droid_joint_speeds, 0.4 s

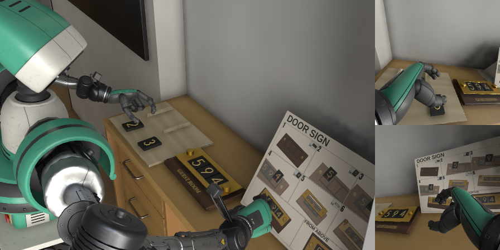R joints 38 109 -66 125 51 17 87, 428 -299 941, 26 76 -59, 97 -20 16, 55, tips 15 11 124, 24 82 125, 7 82 125, -10 40 66, -22 39 59. L joints 94 106 -114 129 145 -5 -16, 425 265 934, 25 -76 -60, -97 -20 -15, 56, tips 15 -11 124, 24 -82 126, 6 -82 125, -10 -41 65, -21 -39 60. Torso joints 242. Base. Camera -96 -971 1701, 41 75 -52, 86 -51 -4

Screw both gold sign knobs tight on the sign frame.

done
